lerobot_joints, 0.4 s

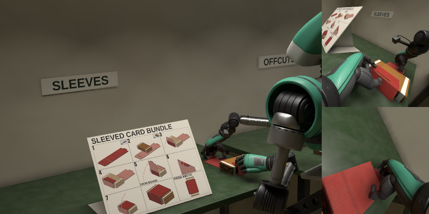R joints 56 17 -52 71 34 -63 11, 628 -54 -2, -1 -11 -99, 88 47 -6, 25, tips 16 19 106, 16 74 107, 6 44 74, -10 41 66, -21 39 59. L joints 11 19 -66 113 -66 -83 139, 418 -3 46, 81 -34 -49, -51 -81 -28, 23, tips 15 -20 124, 15 -74 126, 6 -44 74, -10 -40 66, -21 -39 59. Torso joints 231. Base. Camera -623 1305 634, 75 -63 -20, -65 -76 -4
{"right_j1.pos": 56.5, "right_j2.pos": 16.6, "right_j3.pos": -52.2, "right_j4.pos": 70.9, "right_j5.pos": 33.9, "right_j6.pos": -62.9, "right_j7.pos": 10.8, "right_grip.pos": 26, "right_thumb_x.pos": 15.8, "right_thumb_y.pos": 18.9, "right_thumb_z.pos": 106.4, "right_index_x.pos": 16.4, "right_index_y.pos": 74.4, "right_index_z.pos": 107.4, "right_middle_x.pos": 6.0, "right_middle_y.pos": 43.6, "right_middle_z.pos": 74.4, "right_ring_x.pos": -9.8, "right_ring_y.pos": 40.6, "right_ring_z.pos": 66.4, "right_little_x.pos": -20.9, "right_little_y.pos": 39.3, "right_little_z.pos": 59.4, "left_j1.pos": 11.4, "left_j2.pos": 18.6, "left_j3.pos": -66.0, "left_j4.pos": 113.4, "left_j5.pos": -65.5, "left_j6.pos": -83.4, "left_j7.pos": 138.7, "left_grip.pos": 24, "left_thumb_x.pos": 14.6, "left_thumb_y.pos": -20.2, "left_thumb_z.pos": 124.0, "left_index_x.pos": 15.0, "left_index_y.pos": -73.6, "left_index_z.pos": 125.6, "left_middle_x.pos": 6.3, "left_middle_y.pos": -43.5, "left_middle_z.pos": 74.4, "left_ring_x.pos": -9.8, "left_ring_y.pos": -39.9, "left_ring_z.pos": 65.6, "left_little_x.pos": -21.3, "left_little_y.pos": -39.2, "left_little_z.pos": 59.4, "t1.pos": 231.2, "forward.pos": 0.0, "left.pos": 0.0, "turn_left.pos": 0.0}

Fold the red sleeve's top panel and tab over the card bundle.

{"right_j1.pos": 54.5, "right_j2.pos": 13.4, "right_j3.pos": -50.6, "right_j4.pos": 71.8, "right_j5.pos": 22.3, "right_j6.pos": -67.7, "right_j7.pos": 31.6, "right_grip.pos": 27, "right_thumb_x.pos": 16.0, "right_thumb_y.pos": 18.0, "right_thumb_z.pos": 106.1, "right_index_x.pos": 16.3, "right_index_y.pos": 74.8, "right_index_z.pos": 107.8, "right_middle_x.pos": 6.0, "right_middle_y.pos": 43.7, "right_middle_z.pos": 74.5, "right_ring_x.pos": -9.8, "right_ring_y.pos": 40.6, "right_ring_z.pos": 66.5, "right_little_x.pos": -20.6, "right_little_y.pos": 39.3, "right_little_z.pos": 59.4, "left_j1.pos": 11.2, "left_j2.pos": 18.4, "left_j3.pos": -65.6, "left_j4.pos": 112.4, "left_j5.pos": -63.7, "left_j6.pos": -82.9, "left_j7.pos": 139.0, "left_grip.pos": 9, "left_thumb_x.pos": 15.4, "left_thumb_y.pos": -21.0, "left_thumb_z.pos": 124.4, "left_index_x.pos": 12.1, "left_index_y.pos": -63.5, "left_index_z.pos": 122.6, "left_middle_x.pos": 6.2, "left_middle_y.pos": -43.9, "left_middle_z.pos": 74.3, "left_ring_x.pos": -9.9, "left_ring_y.pos": -39.7, "left_ring_z.pos": 64.9, "left_little_x.pos": -21.0, "left_little_y.pos": -39.3, "left_little_z.pos": 59.5, "t1.pos": 230.6, "forward.pos": 0.0, "left.pos": 0.0, "turn_left.pos": 0.0}
